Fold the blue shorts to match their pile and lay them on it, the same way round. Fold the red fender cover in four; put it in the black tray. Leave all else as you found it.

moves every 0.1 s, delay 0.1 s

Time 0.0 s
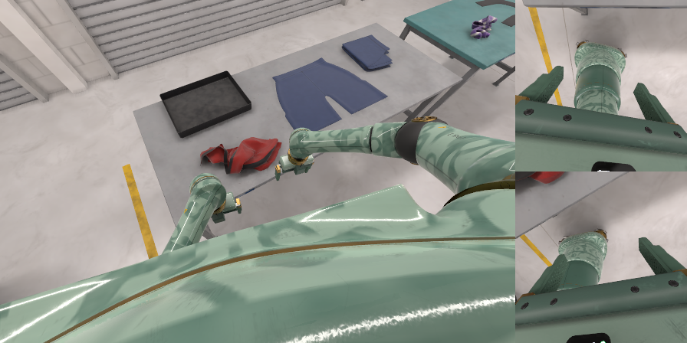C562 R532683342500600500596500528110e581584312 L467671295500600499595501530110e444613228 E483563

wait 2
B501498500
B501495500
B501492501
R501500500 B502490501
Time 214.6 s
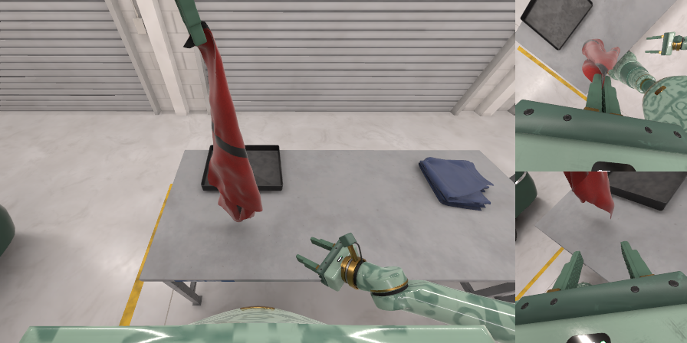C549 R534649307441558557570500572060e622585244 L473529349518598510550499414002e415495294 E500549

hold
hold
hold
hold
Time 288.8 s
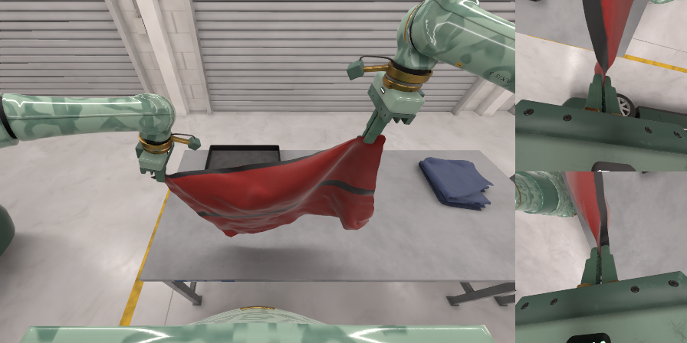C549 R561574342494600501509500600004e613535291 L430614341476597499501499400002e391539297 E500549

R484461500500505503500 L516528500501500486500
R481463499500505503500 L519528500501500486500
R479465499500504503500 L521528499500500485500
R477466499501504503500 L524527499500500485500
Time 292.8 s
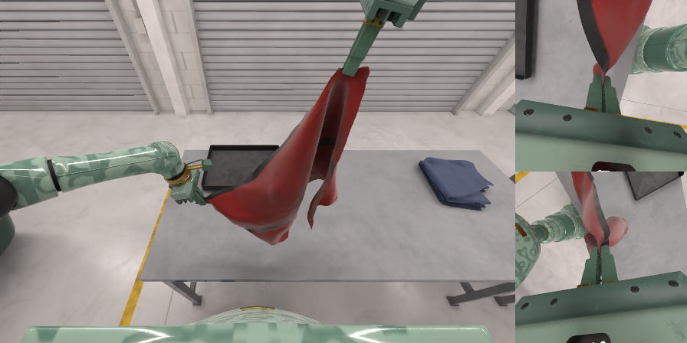C549 R538538342483598504526500597004e598511296 L453643342529596500501500400002e392563292 E500549

hold
hold
hold
hold
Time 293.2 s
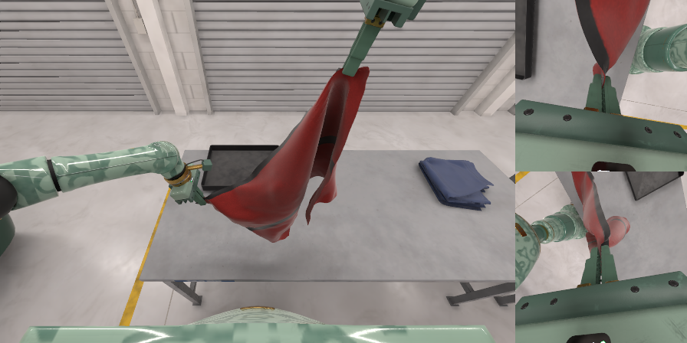C549 R538538342483598504526500597004e598511296 L453643342529596500501500400002e392563292 E500549

hold
hold
hold
hold
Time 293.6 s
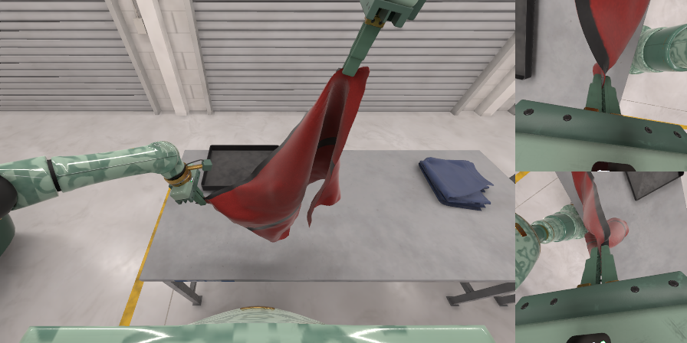C549 R538538342483598504526500597004e598511296 L453643342529596500501500400002e392563292 E500549

hold
hold
hold
hold
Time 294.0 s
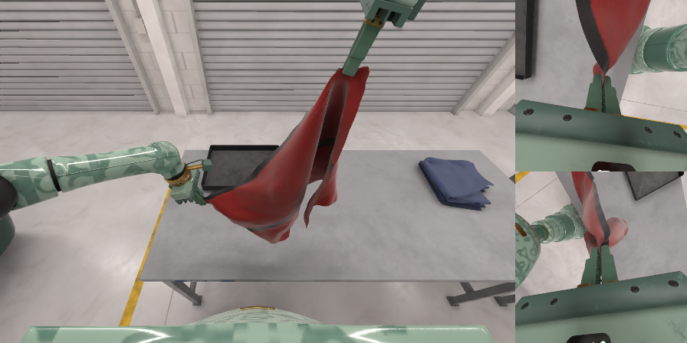C549 R538538342483598504526500597004e598511296 L453643342529596500501500400002e392563292 E500549

hold
hold
hold
hold
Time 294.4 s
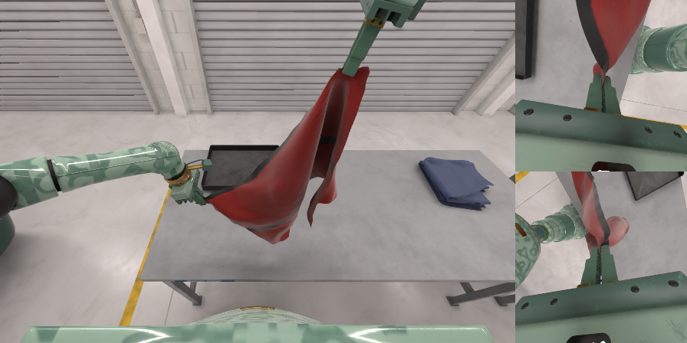C549 R538538342483598504526500597004e598511296 L453643342529596500501500400002e392563292 E500549

hold
hold
hold
hold
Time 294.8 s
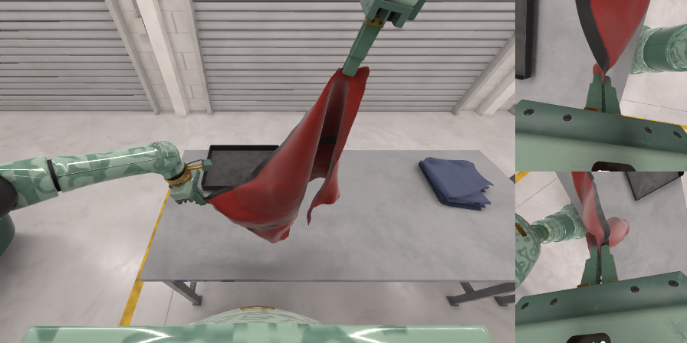C549 R538538342483598504526500597004e598511296 L453643342529596500501500400002e392563292 E500549

hold
hold
hold
hold
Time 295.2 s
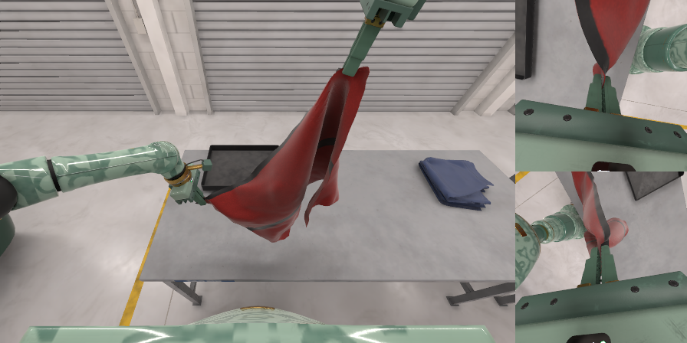C549 R538538342483598504526500597004e598511296 L453643342529596500501500400002e392563292 E500549

hold
hold
hold
hold
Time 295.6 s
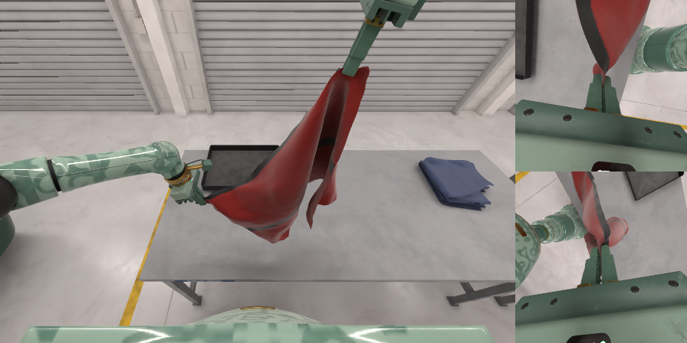C549 R538538342483598504526500597004e598511296 L453643342529596500501500400002e392563292 E500549

hold
hold
hold
hold
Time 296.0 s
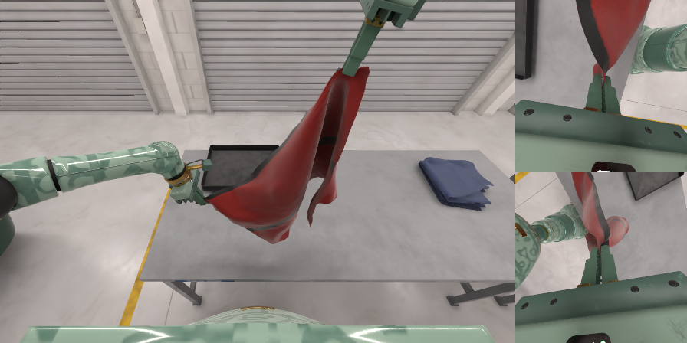C549 R538538342483598504526500597004e598511296 L453643342529596500501500400002e392563292 E500549

hold
hold
R506504499 L494495499500500503500
R513510499500499499500 L487490499500500506500
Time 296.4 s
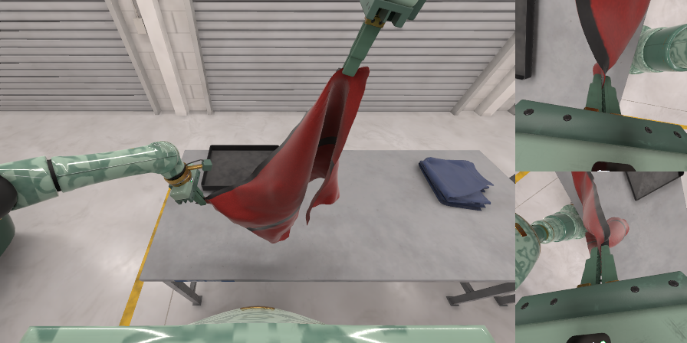C549 R538538342483598504526500597004e598511296 L453643342529596500501500400002e392563292 E500549

R520516499500497498500 L482485500500500509500
R524520499500496497500 L479482499499500511500e496480503
R524523499500496497500 L478479500499500512500
R521524500500497498500 L479479500500501512500
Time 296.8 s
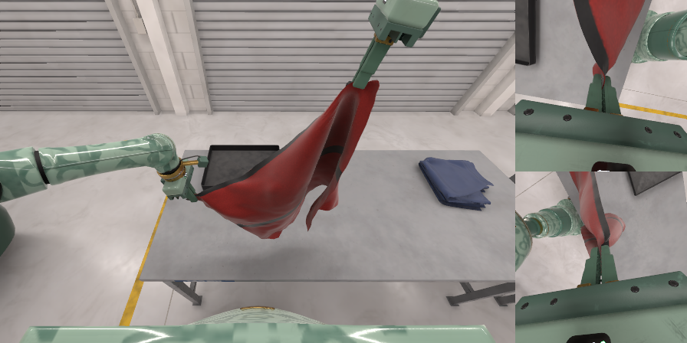C549 R546545342485599504522500598004e603516295 L446637341517599500501500400002e390557293 E500549

R519526500499497498500 L480478499500501512500
R518527499499496497500 L482478499499500512500
R517527499500496497500 L483477500499500512500
R516528499500496497500e509523497 L484476500500500512500
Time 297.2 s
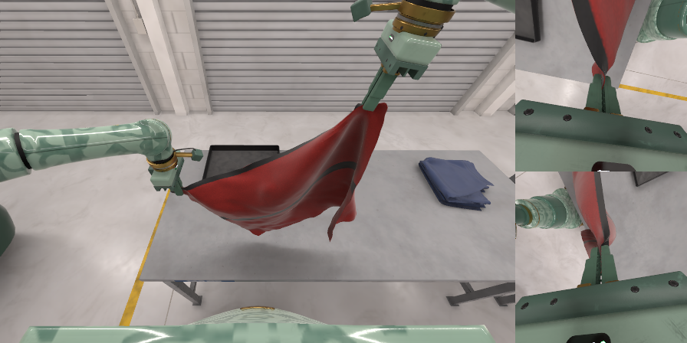C549 R554557342489599502517500599004e609524292 L437628341499600500501500400002e389549294 E500549

R515529499500497498500e508523497 L485476499500500511500
R513531499500497498500e507518496 L487476500500500511500
R510530500500496497500e504516498 L489477500499500512500
R508530500500496497500 L492477499499500511500
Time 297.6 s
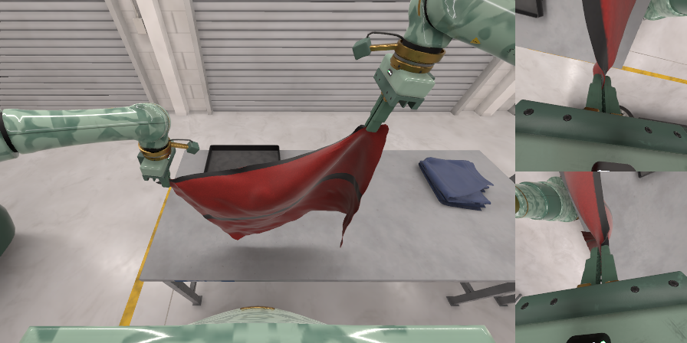C549 R561570342492600502511499599004e613533291 L431617341482598500501500400002e389541295 E500549

R508530500500497498500 L493478500500500511500
R507532499499497498500 L494479500500500511500
R506531499500496498500 L495479499500500510500
R505531499500497498500 L495479499500500510500
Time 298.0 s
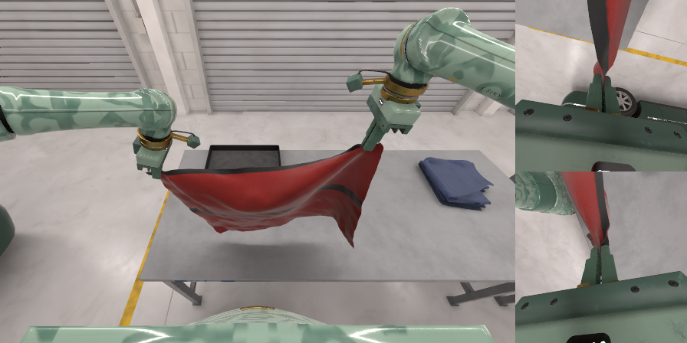C549 R564584342496600500506500600004e614541290 L428608341466594500500500400002e393534297 E500549

R503529499500497498500 L495481500500500509500
R502526499500497498500 L496483500500500508500
R501520499 L498487500499500507500
R501513499501499499500 L499491499499500505500
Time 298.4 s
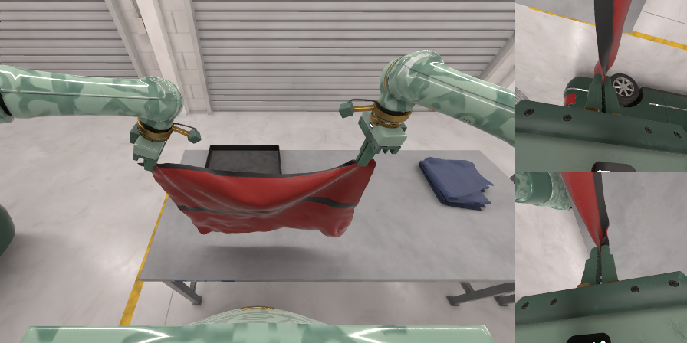C549 R566597342499600500501500600004e614548289 L426599341454589500500500400002e397528299 E500549

R501507499
hold
hold
hold
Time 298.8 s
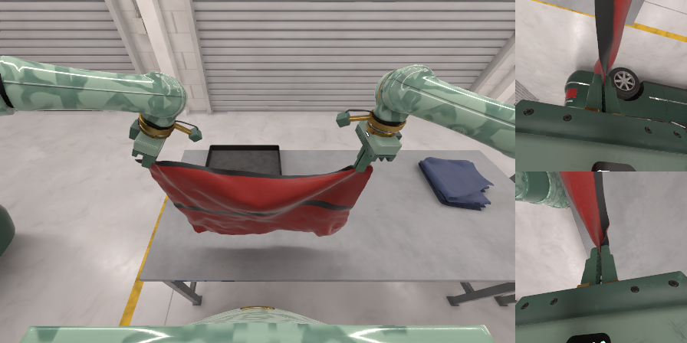C549 R566601342500600501500499600004e615550288 L425597341450587499500499400002e399526300 E500549

R500499500 L500499500
hold
hold
hold
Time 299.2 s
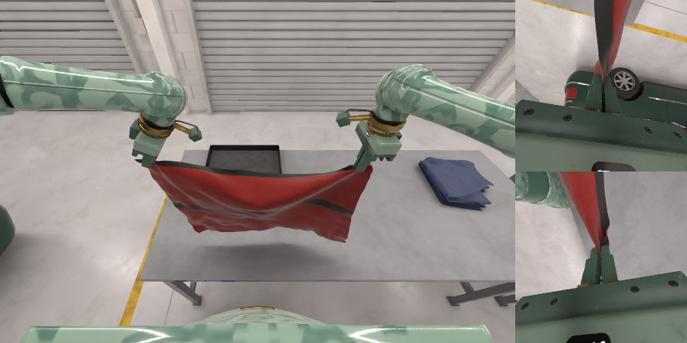C549 R566601342500600501500499600004e615550288 L425597341450587499500499400002e399526300 E500549

hold
hold
hold
hold
